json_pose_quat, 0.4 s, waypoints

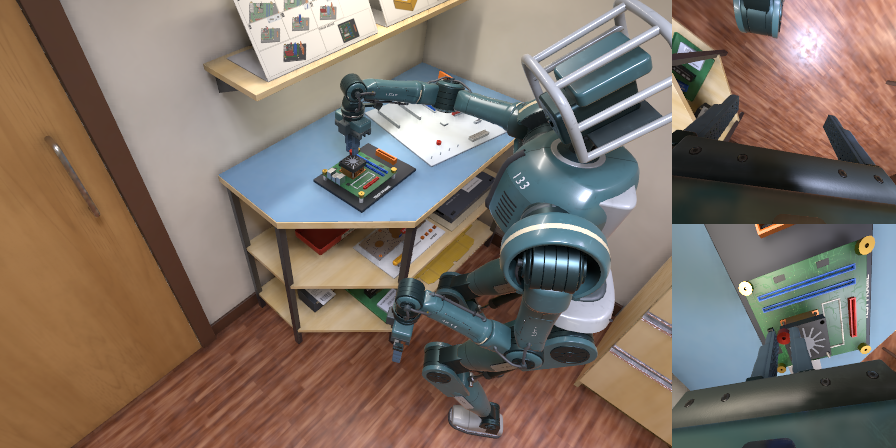R 566 -233 900, 0 0 -100, -86 51 0, 16. L 290 229 670, 0 0 -100, 0 100 0, 110. Base. Camera 274 792 1697, 22 -65 -73, -95 -31 -2
{"right": {"position": [0.566, -0.233, 0.900], "rotation": [0.000, -0.496, 0.869, 0.000], "gripper": 0.016}, "left": {"position": [0.290, 0.229, 0.670], "rotation": [0.000, 0.000, -1.000, 0.000], "gripper": 0.110}, "base": [0.000, 0.000, 0.000]}

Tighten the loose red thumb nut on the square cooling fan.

{"right": {"rotation": [0.000, -0.538, 0.843, 0.000], "gripper": 0.031}}
